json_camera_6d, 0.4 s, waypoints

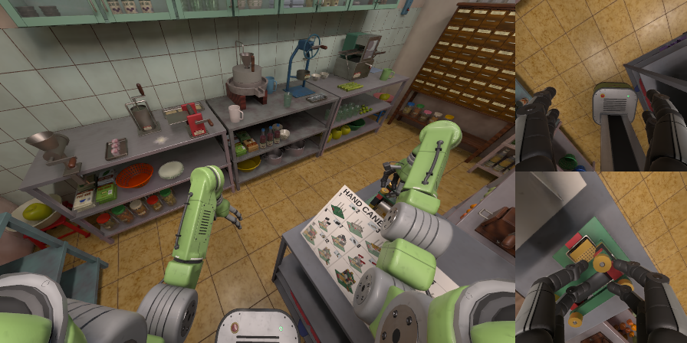R 524 75 673, 0 70 72, 13 -71 69, 35, tips 19 -26 147, 18 26 146, -18 17 144, -18 -25 146. L -144 199 675, 0 69 72, 100 1 -1, 126, tips 18 74 147, 18 -74 147, -18 -74 147, -18 74 147. Base. Camera 713, 0 -69 -72
{"right": {"position": [0.524, 0.075, 0.673], "rotation": [-0.992, -0.088, 0.090, 0.126, -0.713, 0.690], "gripper": 0.035, "thumb": [0.019, -0.026, 0.147], "index": [0.018, 0.026, 0.146], "middle": [-0.018, 0.017, 0.144], "ring": [-0.018, -0.025, 0.146]}, "left": {"position": [-0.144, 0.199, 0.675], "rotation": [0.011, -0.720, 0.693, 1.000, 0.008, -0.008], "gripper": 0.126, "thumb": [0.018, 0.074, 0.147], "index": [0.018, -0.074, 0.147], "middle": [-0.018, -0.074, 0.147], "ring": [-0.018, 0.074, 0.147]}, "base": [0.000, 0.000, 0.000]}

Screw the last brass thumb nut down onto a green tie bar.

{"right": {"position": [0.523, 0.075, 0.676], "rotation": [-0.992, -0.089, 0.089, 0.126, -0.712, 0.690], "gripper": 0.024, "thumb": [0.019, -0.020, 0.147], "index": [0.018, 0.021, 0.146], "middle": [-0.018, 0.018, 0.147], "ring": [-0.018, -0.021, 0.147]}, "left": {"position": [-0.144, 0.199, 0.676], "rotation": [0.011, -0.720, 0.693, 1.000, 0.009, -0.007], "gripper": 0.126, "thumb": [0.018, 0.074, 0.147], "index": [0.018, -0.074, 0.147], "middle": [-0.018, -0.074, 0.147], "ring": [-0.018, 0.074, 0.147]}, "base": [0.000, 0.000, 0.000]}
